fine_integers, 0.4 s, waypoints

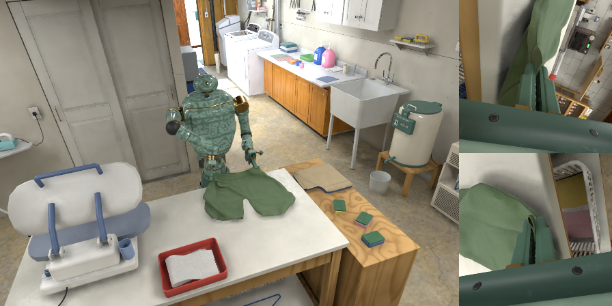R 477 -95 51, 52 -24 -82, -85 0 -53, 4. L 459 217 52, 94 -2 -35, 35 1 94, 3. Base. Camera 2038 -257 1162, -84 16 -51, 23 97 -8
47727,-9476,5118,-19098,20502,-8077,359,45868,21670,5216,14642,14661,9933,298,0,0,0

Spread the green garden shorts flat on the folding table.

46142,-9459,3207,-19126,20506,-8048,0,44231,21781,2205,14381,14601,10108,0,-11,-5,0
